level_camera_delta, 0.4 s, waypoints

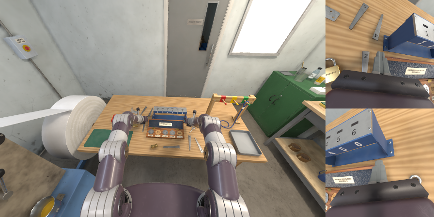R 213 791 673, -21 70 68, 97 26 3, 0. L -153 791 695, 29 70 65, 95 -26 -15, 0. Base. Camera 1703, 0 69 73, 100 0 0

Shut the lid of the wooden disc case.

R495462471480500502500 L501461472479501500501 B500500500
